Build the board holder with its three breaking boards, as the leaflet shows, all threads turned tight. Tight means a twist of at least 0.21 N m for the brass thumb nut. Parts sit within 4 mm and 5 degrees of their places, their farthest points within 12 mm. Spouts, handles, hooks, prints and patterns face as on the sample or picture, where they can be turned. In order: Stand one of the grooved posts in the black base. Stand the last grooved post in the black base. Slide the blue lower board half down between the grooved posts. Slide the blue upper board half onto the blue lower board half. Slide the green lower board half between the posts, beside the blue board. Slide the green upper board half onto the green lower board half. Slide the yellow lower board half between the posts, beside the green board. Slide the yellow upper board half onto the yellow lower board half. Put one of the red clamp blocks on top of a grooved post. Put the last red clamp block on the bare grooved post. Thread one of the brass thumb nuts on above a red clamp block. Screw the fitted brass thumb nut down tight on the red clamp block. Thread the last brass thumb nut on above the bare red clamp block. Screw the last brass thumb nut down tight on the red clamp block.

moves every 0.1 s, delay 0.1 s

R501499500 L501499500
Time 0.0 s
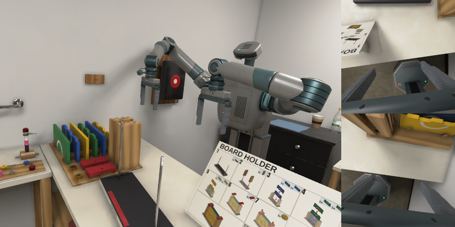C515 R469575561500600500438500578128e490478639 L546573472500600500438500578128e612520420

R501497500 L501498500
R501494500e499495497 L501494500e499496500
R502488500e499489497 L501488500e499490500
R502481501e498482497 L502481501e499482500
R502475501e498477498 L502475501e499477500
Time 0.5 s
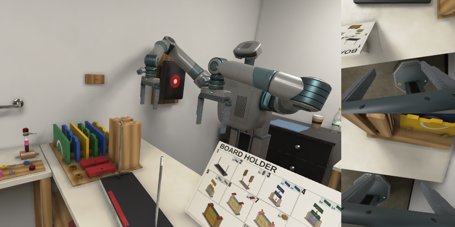C515 R469573561500600500438500578128e490477638 L545572472500600500438500578128e611518420

R501469501e499473498 L502469501e499473500
R501465500e500471498 L501465500e499471501
R501466500e500471497 L501467500e499471501
R501469500e500472497 L501470500e499472500
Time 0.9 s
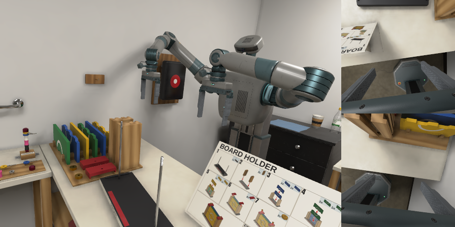C515 R469564561500600500438500578128e490468639 L546562472500600500438500578128e611510420

R501471500e499473497 L502472500e499474500
R501472500e499473497 L501472500e499474500
R502473501e498474497 L501473500e499475500
R502472501e498474497 L501472501e499474500
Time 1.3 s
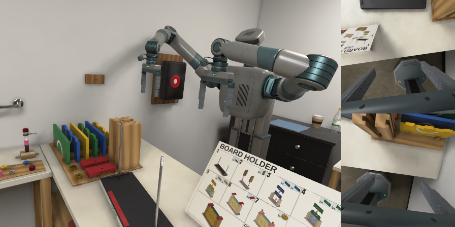C515 R469554561500600500438500578128e491459639 L546553472500600500438500578128e612500420

R502471501e499473497 L502472501e499474500
R501472500e498474497 L502472501e499474500
R501472500e498473497 L502472500e499474500
R501471500e498473497 L501471500e499473500
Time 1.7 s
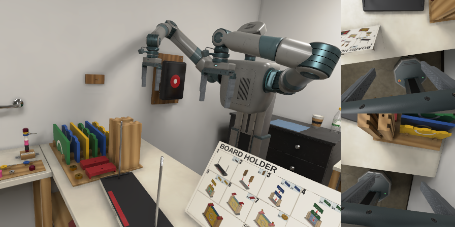C515 R469545561500600500438500578128e491450639 L546544472500600500438500578128e611491420

R501471500e499472497 L501471500e499473500
R502472500e499473497 L501472500e499474500
R502472501e499474497 L502473501e499475500
R502473501e498475497 L502474500e499475500
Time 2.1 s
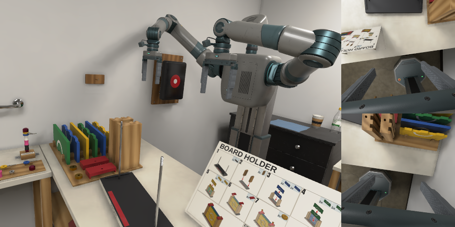C515 R469537561500600500438500578128e491441639 L546535472500600500438500578128e612482420

R501472501e498474497 L502473500e499475500
R501473500e498473496 L501473500e499474500
R501475500e497474496 L501475501e499476500
R502480500e497477495 L501480501e499479499
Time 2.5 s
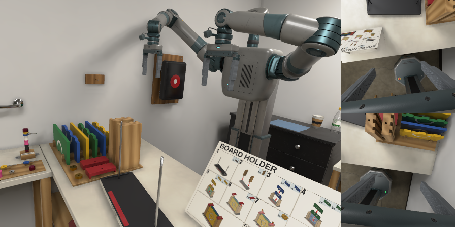C515 R469527561500600500438500578128e491432639 L546526472500600500438500578128e612473420

R502487500e497485496 L502487501
hold
L501497500
hold
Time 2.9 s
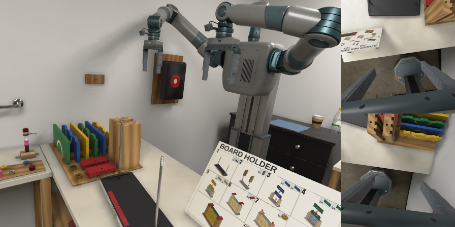C515 R469523561500600500438500578128e490426638 L546521472500600500438500578128e612467420

hold
hold
hold
B500500502
B502498509
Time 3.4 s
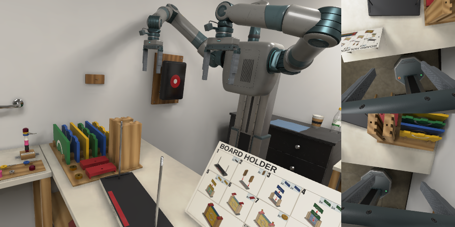C515 R469522561500600500438500578128e490426639 L545521472500600500438500578128e611467420

L502499500 B504495520
B505493531
B507491542
B509489551
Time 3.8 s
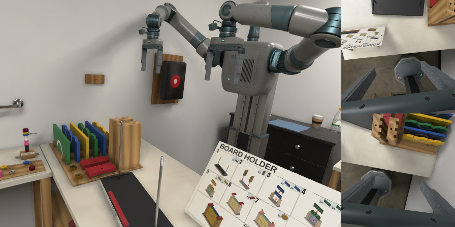C515 R468522553500600500433500575128e485426631 L549521468500600500433500575128e618467420

B511487559
B512485566
B513484572
R501499501 B513484576
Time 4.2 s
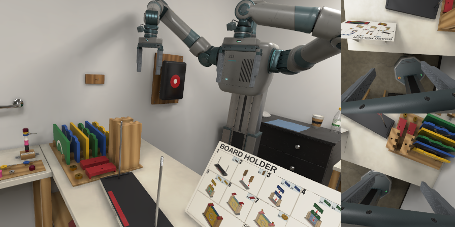C515 R468522527500600500421500562128e470426608 L562521458500600500421500562128e638467423

B514484578
B514483578
B514483577
B514484575
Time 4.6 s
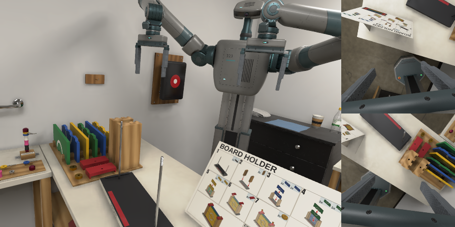C515 R474522494500600500409500542128e458426573 L582521449500600500409500542128e664467432

B513485571
B511486565
B510488558
B509489549
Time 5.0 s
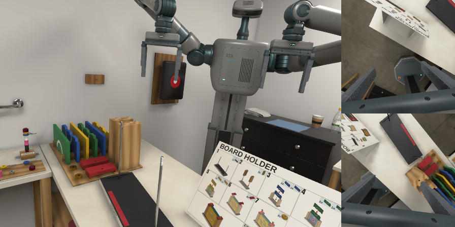C515 R487523465500600500402500521128e454426539 L602521444500600500402500521128e686467446

B507491540
B505494529
B503496518
B501498508
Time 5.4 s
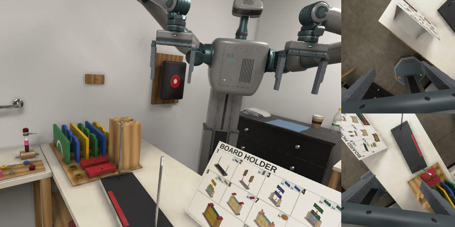C515 R496522451500600500400500510128e455426519 L613521444500600500400500510128e697467456

hold
hold
hold
hold
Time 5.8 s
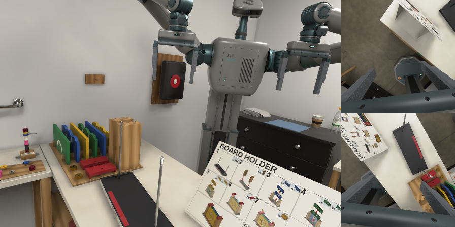C515 R498522449500600500400500507128e455426517 L615521444500600500400500508128e698467457

hold
hold
R499498502
R496497503500501501500
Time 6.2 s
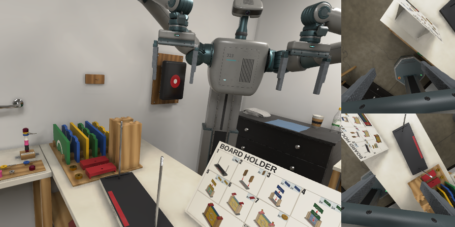C515 R498522448500600500400500508128e456426517 L615521444500600500400500508128e698467457

R492497504499502501500
R488496505499503502500
R484495506499504502500
R480494507499505502500e497496512
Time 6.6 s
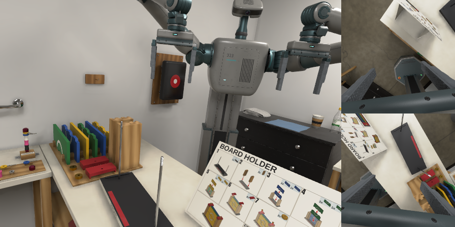C515 R496522449499600500400499509128e455426519 L615521444500600500400500508128e698467457

R476493508498506502500
R473492509498507503500
R469491512498508504500e494496520
R467491514498509504500e494496522
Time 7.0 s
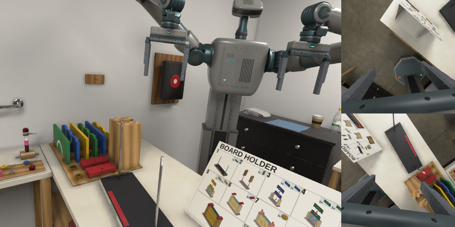C515 R488520451497600498401497516128e452425524 L615521444500600500400500508128e698467457

R464492516498510503500e493497525
R463492518498511503500e491498527
R461492520498511503500e490500528
R460493522498512504500e490501530
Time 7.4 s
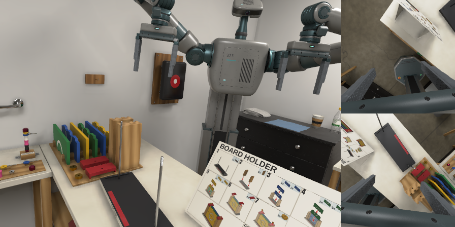C515 R478518455494600497403495525128e450424534 L615521444500600500400500508128e698467457

R459495525498513503500e489503532
R460497527498513503500e489505533
R461499529498513502500e488508534
R462501530498513502500e488510534
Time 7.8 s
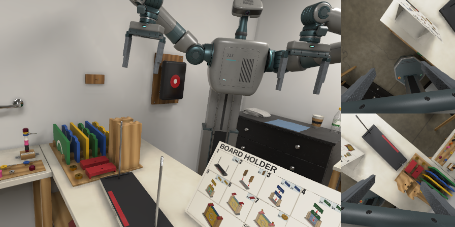C515 R465516463490599495408492538128e446425546 L615521444500600500400500508128e698467457

R463503532499513501500e488513534
R465506533499513501500
R469510533499513500500
R472512533499513499500e488520532
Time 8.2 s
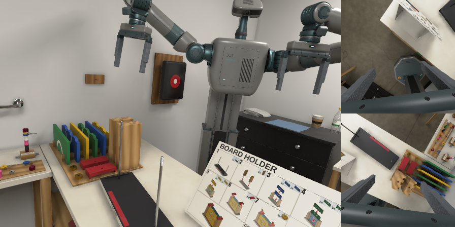C515 R452517473488599495415493552128e441430559 L615521444500600500400500508128e698467457

R475515533500513499500e487524530
R478518532500512498500e486527528
R482521530500511498500e487529526
R486523528500510497500e487530523
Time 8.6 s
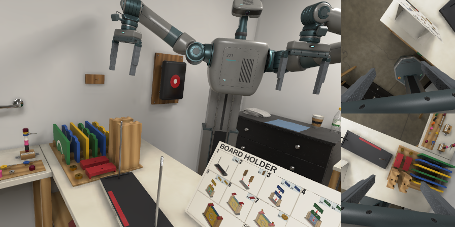C515 R442522485489599495424495565128e437438571 L615521444500600500400500508128e698467457

R490525525500509497500e488532519
R494526523501509497500e487534517
R498527520501508497500e488535513
R501528517501507497500e488537511
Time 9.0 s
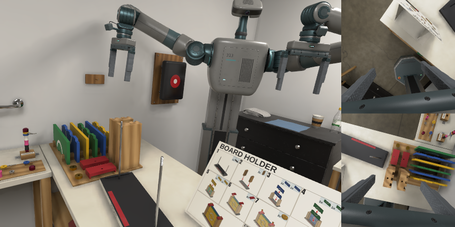C515 R438529492492600495431498572128e434448580 L615520444500600500400500508128e698467457

R503528514501506497500e488538508
R505528511501505497500e489537505
R508527509501504497500e490535502
R510526507501503497500e491535499
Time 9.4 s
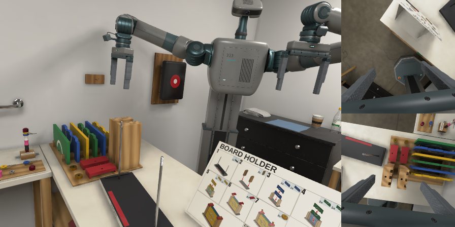C515 R438540498496600497438500578128e430459584 L615520444500600500400500508128e698467457

R512524504501502497500e491534497
R513523502501502497500e492532494
R513521500501501498500e493529491
R514519499e494527489
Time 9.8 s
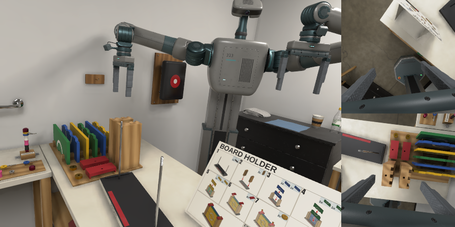C515 R441549499500600498440502580128e428470584 L615520444500600500400500508128e698467457

R514517498501500499500e494527490
R514516496e495523487
R513514496e496521486
R512512496501499500500e496518486
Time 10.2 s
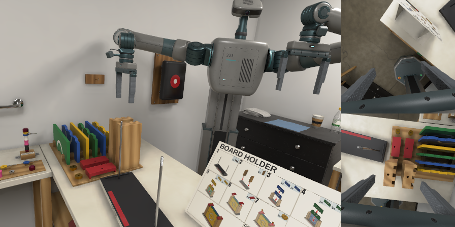C515 R445555498501600499440502580128e426478582 L615521444500600500400500508128e698467457

R512510496e496517488
R511509495e497515486
R511507495500499500500e497513489
R510506496500499501500e498510487
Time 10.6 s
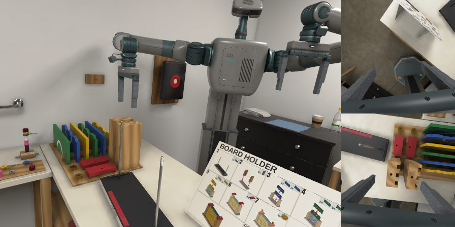C515 R449560496501600500440501580128e425484578 L615520444500600500400500508128e698467457

R509505496500499501500e498509488
R507504497500499501500e498507490
R506503497e499507490
R505502498
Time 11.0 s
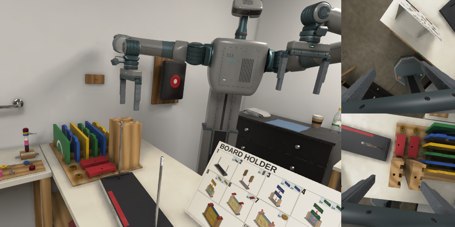C515 R451562494501600500439500579128e424487575 L615521444500600500400500508128e698467457

R504501499
R504500499500499501500
hold
hold
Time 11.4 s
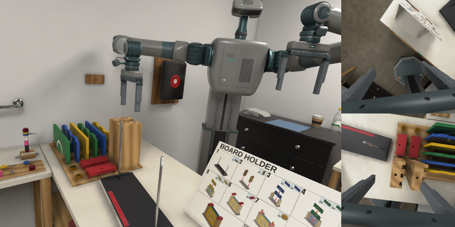C515 R453563493500600500439500579128e424488573 L615521444500600500400500508128e698467457

R501499501500500500500
hold
hold
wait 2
R502498502
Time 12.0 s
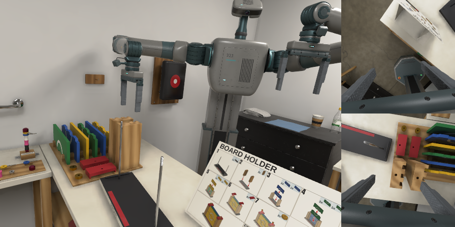C515 R453563493500600500438500579128e424488573 L615521444500600500400500508128e698467457

R503498502
hold
hold
hold
R501500501
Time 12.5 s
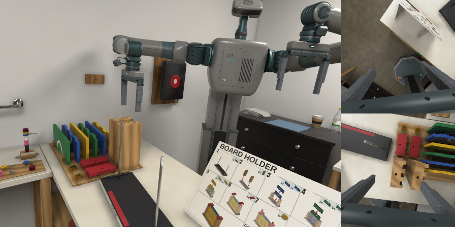C515 R453563493500600500438500579128e424488573 L615521444500600500400500508128e698467457

R501505501
R501512501
R501521502
R501528502500500500460
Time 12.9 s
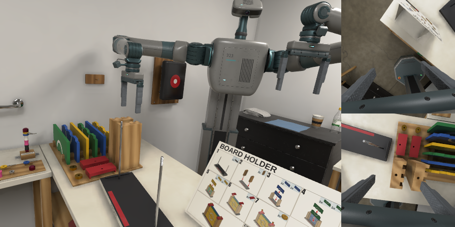C515 R453565493500600500438500579128e424488573 L615521444500600500400500508128e698467457

R501528501499500500460
R502523501500500500460
R501513501499500500484
hold
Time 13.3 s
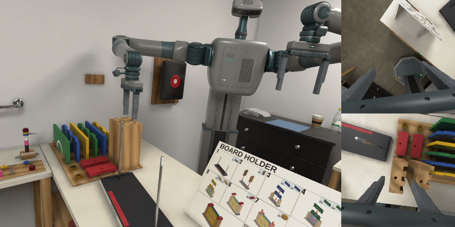C515 R453573493500600500438500579074e424488572 L615521444500600500400500508128e698467457

hold
R501499501500500500500
hold
hold
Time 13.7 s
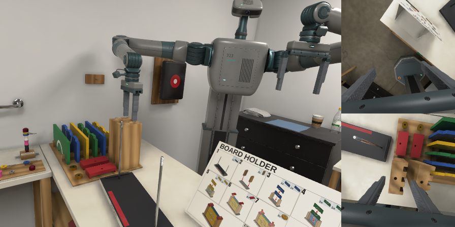C515 R453575494500600500438500579071e424488572 L615521444500600500400500508128e698467457

R501507500
R502517500
R502527500
R501533501
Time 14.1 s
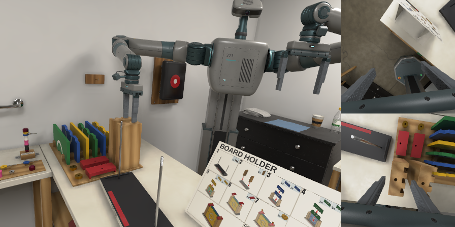C515 R453578493500600500438500579071e423489571 L615521444500600500400500508128e698467457

R501536501
R501536501
R501532501
R501526501
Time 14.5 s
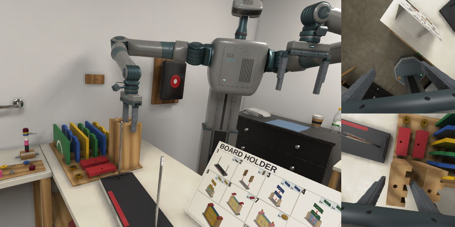C515 R453590493500600500438500579071e423491567 L615521444500600500400500508128e698467457

R501517501
hold
hold
hold
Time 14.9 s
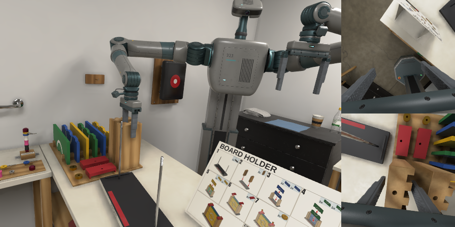C515 R453596493500600500438500579071e423492564 L615521444500600500400500508128e698467457

hold
R501498502500500501460
R501498501500500501460
R501499501500500500460
R501499501500500500490
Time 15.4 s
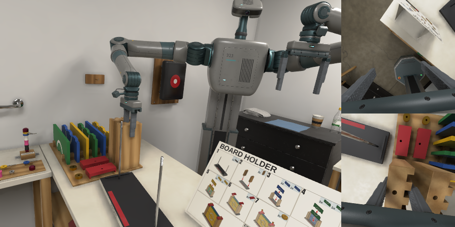C515 R453596493500600500438500579049e423492564 L615521444500600500400500508128e698467457

R501493501500500500490
R501483501500500500490
R501467501
R502450500
R502436501
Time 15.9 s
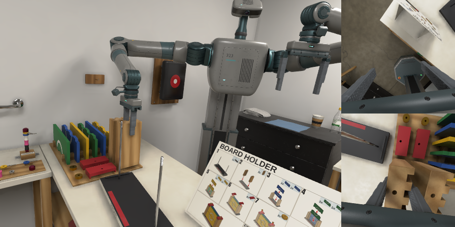C515 R453593493500600500438500579050e423491566 L615521444500600500400500508128e698467457

R503430501e501494515
R502436501
R501448501
R501465501
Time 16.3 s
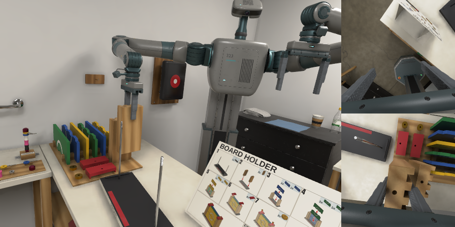C515 R453572493500600501438500579050e424488571 L615521444500600500400500508128e698468457

R501480501
hold
hold
hold
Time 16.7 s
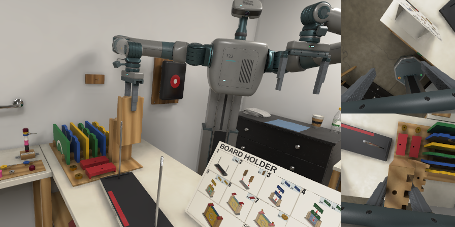C515 R453564493500600500438500579050e424488573 L615521444500600500400500508128e698468457

hold
R503487498
R504476494
R507460488
R509448483
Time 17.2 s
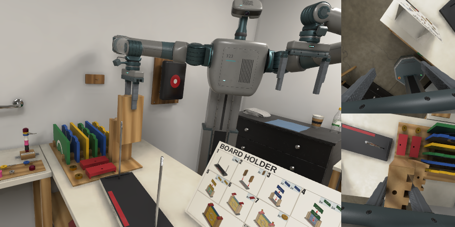C515 R453561492500600500438500579050e424488572 L615520444500600500400500508128e698468457

R510438480
R510434479
R510433479499501501500e500498460
R511434478e503495456
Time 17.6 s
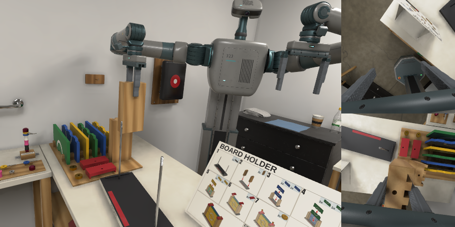C515 R455546487500600501438500579050e423489563 L615521444500600500400500508128e698468457

R513437473499502500500e505492449
R516444466e508490442
R520458456500502500500
R524473447
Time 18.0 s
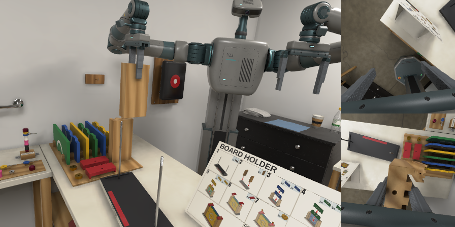C515 R459523477500600500440500580050e424487547 L615521444500600500400500508128e698467457

R527487441500502500500e518487436
R528496438499502500500e520482442
R528499438e523477445
R527500438499502501500e526479445
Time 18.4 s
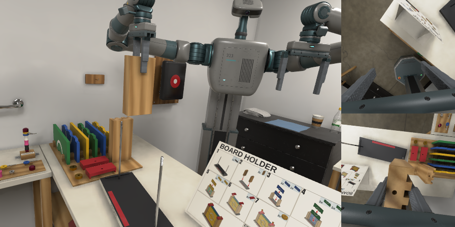C515 R465517461500600501441499581050e428483526 L615521444500600500400500508128e698467457

R527501438499502501500e529483445
R527501437499503501500e532489445
R527502437e536492444
R528502437499502500500e539494445
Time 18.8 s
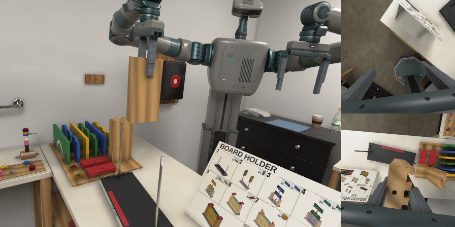C515 R474518437500600501443499582050e437477508 L615521444500600500400500508128e698467457

R528502437499502500500e542496447
R528502437499503500500e547494447
R527502437
R527503438499502501500
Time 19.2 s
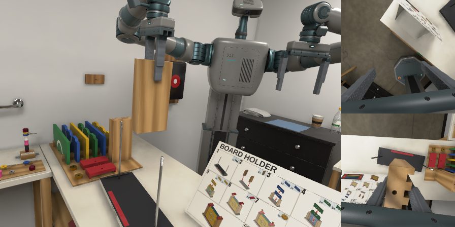C515 R482520415500600501446499584050e449475490 L615521444500600500400500508128e698467457

R527504439499502501500
R525507441499502501500
R521507451499502500500
R516506464
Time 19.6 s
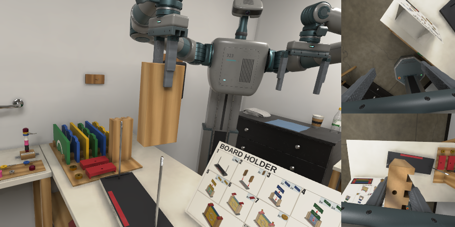C515 R490521394500600502448499585050e467473474 L615521444500600500400500508128e698467457

R509503480
hold
hold
R500498502499500500500
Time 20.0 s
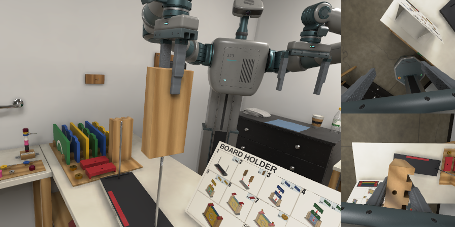C515 R494523384500600501449499586050e478474467 L616521444500600500400500508128e698467457

hold
hold
hold
R501498502
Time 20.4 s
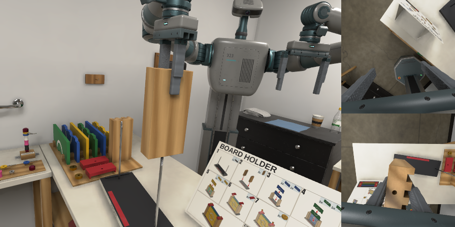C515 R494524384500600500449500586050e478474467 L615521444500600500400500508128e698467457

R500500502
R499502502
R499503502
R500504502
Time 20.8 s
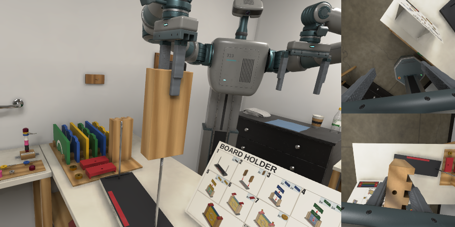C515 R494524384500600500449500586050e478474467 L616521444500600500400500508128e698467457

R501504502
R501504502
R501504502
R501504502
